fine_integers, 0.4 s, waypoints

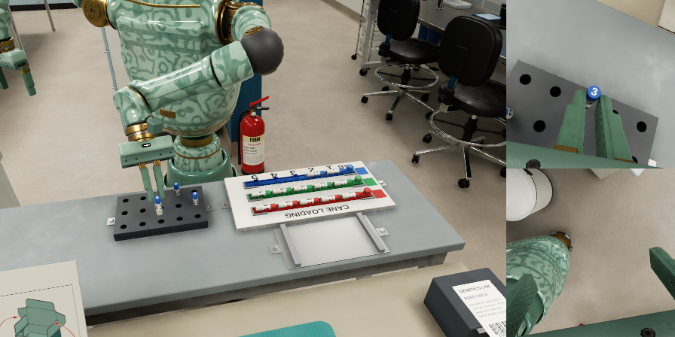R 320 -431 966, 0 0 -100, 0 -100 0, 110. L 564 248 933, 46 44 -77, 72 -70 3, 11. Base. Camera 1077 692 1457, -75 -32 -57, -39 92 0
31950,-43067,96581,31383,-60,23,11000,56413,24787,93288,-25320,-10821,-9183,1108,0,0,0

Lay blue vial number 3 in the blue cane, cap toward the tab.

31933,-43058,96585,31381,-60,31,11000,53869,27381,95192,-25606,-14650,-7493,0,7,-8,-6
